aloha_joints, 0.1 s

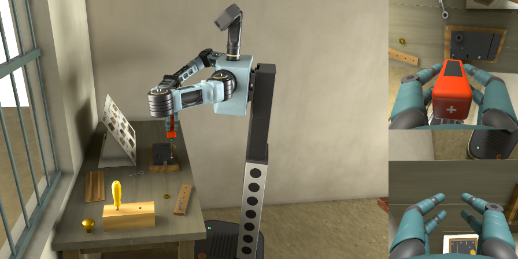R joints 91 56 -118 104 82 -63 -60, 445 -262 100, 1 -1 -100, -34 94 -1, 28, tips 19 -22 131, 19 22 131, -19 22 131, -19 -22 131. L joints 84 51 -90 137 -96 90 20, 316 130 230, 0 1 -100, 39 -92 -1, 34, tips 19 24 130, 19 -26 131, -19 -27 131, -19 23 130. Torso joints 805. Base. Camera -80 1470 830, 19 -90 -40, -98 -22 2
[1.471, 0.886, -1.563, 2.393, -1.670, 1.579, 0.341, 0.30, 0.019, 0.024, 0.130, 0.019, -0.026, 0.131, -0.019, -0.027, 0.131, -0.019, 0.023, 0.130, 1.583, 0.970, -2.063, 1.819, 1.433, -1.103, -1.039, 0.25, 0.019, -0.022, 0.131, 0.019, 0.022, 0.131, -0.019, 0.022, 0.131, -0.019, -0.022, 0.131, 0.805, 0.000, 0.000, 0.000]

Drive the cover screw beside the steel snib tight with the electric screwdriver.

[1.458, 0.873, -1.578, 2.382, -1.688, 1.576, 0.357, 0.17, 0.018, -0.015, 0.108, 0.019, 0.030, 0.086, -0.019, 0.029, 0.086, -0.018, -0.029, 0.088, 1.583, 0.971, -2.063, 1.819, 1.433, -1.103, -1.039, 0.25, 0.019, -0.023, 0.131, 0.019, 0.022, 0.131, -0.019, 0.022, 0.131, -0.019, -0.022, 0.131, 0.805, 0.000, 0.000, 0.000]
